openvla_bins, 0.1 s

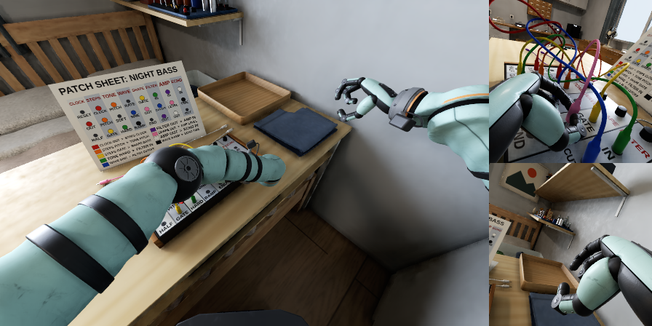R 215 -133 425, -55 18 82, -9 -98 15, 13, tips 14 22 91, 14 57 91, 5 37 62. L -112 24 595, -60 -14 79, 76 -40 51, 1, tips 16 -29 90, 16 -48 92, 5 -38 53. Base. Head -3 38. Camera 1321, 1 -67 -74

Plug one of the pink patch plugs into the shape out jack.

128 128 128 128 128 128 41 128 128 128 128 128 128 128 128 128 128 129 128 128 128 128 0 128 130 129 128 126 130 128 128 127 128 128 128 128 128
